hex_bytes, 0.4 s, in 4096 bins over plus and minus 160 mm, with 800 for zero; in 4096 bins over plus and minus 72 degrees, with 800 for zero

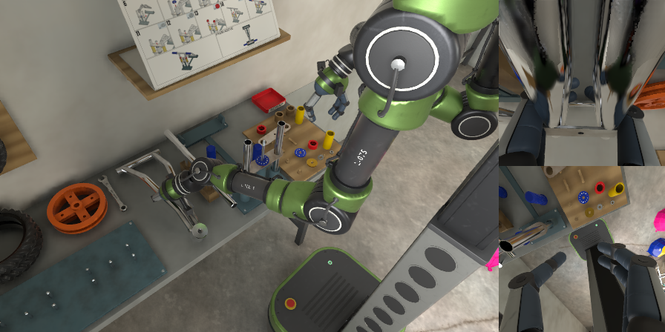R 234 677 759, 1 100 0, 94 -1 33, 47, tips 0 -32 145, 12 31 147, -12 32 147. L -218 905 641, -36 82 45, -82 -5 -57, 8, tips 0 13 142, 12 -12 143, -12 -14 143. Base. Camera 960, 3 77 64, 100 -4 0

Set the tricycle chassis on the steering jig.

7FC8027FF800800800A038008008008008008008008008007CC7FD7B77FB7FB7FAFFF800800800800800800800800800800800800
